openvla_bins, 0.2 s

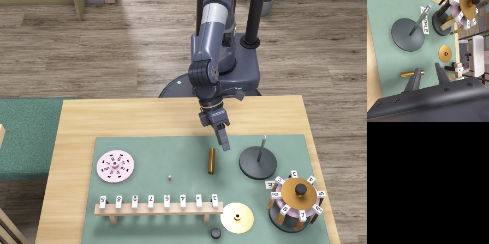R 120 64 1211, 29 89 36, 19 32 -93, 39. Base. Camera 1144, 0 -60 -80

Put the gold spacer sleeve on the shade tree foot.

126 128 134 125 101 122 90 128 128 128
